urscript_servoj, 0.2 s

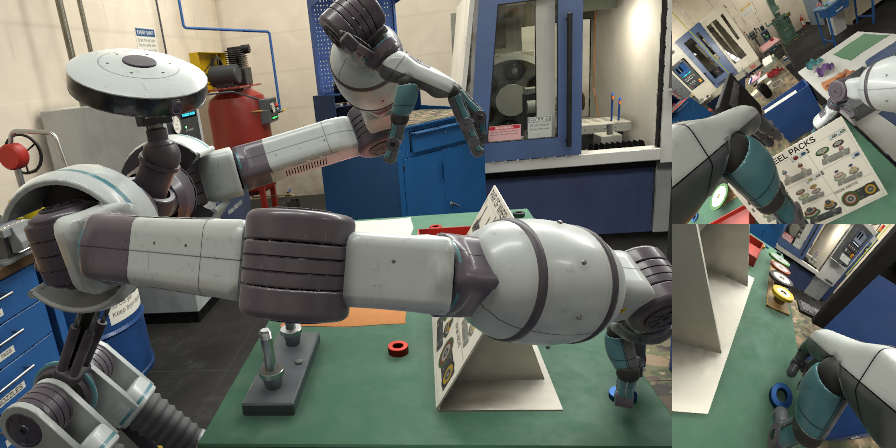R joints -53 146 65 62 138 -50 -60, 922 -184 17, 0 0 -100, 36 93 1, 32, tips 24 22 137, 24 95 138, 9 54 93. L joints 128 21 -59 109 67 -115 75, 657 -50 394, 0 0 -100, -100 0 0, 119, tips 21 14 152, 30 -130 154, 6 -130 154. Torso joints 382. Base. Camera 628 -973 546, -15 95 -28, 99 13 -11
servoj([-0.9198, 2.5543, 1.1342, 1.0818, 2.4141, -0.8702, -1.0492]) # right
rq_move(186) # right
set_thumb([0.024, 0.022, 0.137]) # right
set_index([0.024, 0.095, 0.138]) # right
set_middle([0.009, 0.054, 0.093]) # right
servoj([2.2290, 0.3674, -1.0339, 1.8988, 1.1671, -2.0063, 1.3048]) # left
rq_move(0) # left
set_thumb([0.021, 0.014, 0.152]) # left
set_index([0.030, -0.130, 0.154]) # left
set_middle([0.006, -0.130, 0.154]) # left
set_torso([0.382])
set_base([0.000, 0.000, 0.0000])

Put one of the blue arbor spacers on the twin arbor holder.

servoj([-0.9271, 2.5548, 1.1353, 1.0793, 2.4134, -0.8660, -1.0538]) # right
rq_move(185) # right
set_thumb([0.023, 0.021, 0.137]) # right
set_base([0.000, 0.000, 0.0001])
